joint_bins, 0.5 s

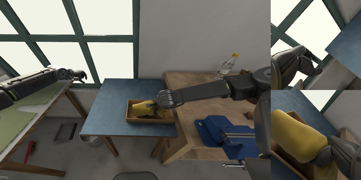R joints 106 43 -124 125 -126 63 -85, 460 -135 63, -13 0 -99, 99 -1 -13, 17, tips 16 23 103, 16 51 104, 4 55 105, -11 68 102, -23 51 92. L joints 93 55 -102 72 87 -31 8, 686 351 136, 23 -2 -97, -95 22 -23, 12, tips 13 -22 104, 13 -57 105, 5 -37 62, -9 -34 55, -18 -34 49. Torso joints 667. Base. Camera 137 -2 542, 73 -3 -69, -4 -100 0

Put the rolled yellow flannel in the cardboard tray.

114 122 126 112 107 121 132 9 128 128 128 128 128 128 128 128 128 128 128 128 128 128 128 128 128 128 128 128 128 128 38 128 128 128 128 128 128 128 128 128 128 128 128 128 128 128 128 128 128 128
